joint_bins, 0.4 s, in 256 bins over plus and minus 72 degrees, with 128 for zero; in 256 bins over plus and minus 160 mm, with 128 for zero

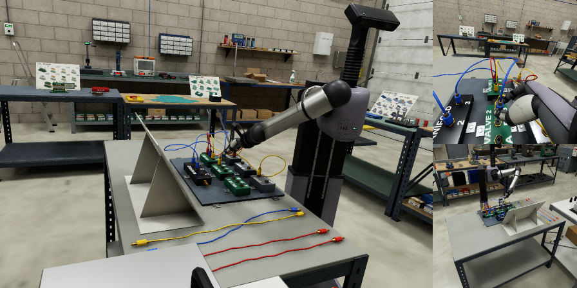R joints 106 0 -57 129 17 -18 151, 108 -495 116, -12 -66 -74, -98 18 0, 2, tips 13 29 104, 13 51 105, 5 38 53, -8 36 47. Torso joints 829. Base. Camera 1284 -617 503, -96 7 -29, 4 100 8

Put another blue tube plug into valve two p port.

127 128 128 127 128 127 129 0 128 128 128 128 128 128 128 128 128 128 128 128 128 128 128 128
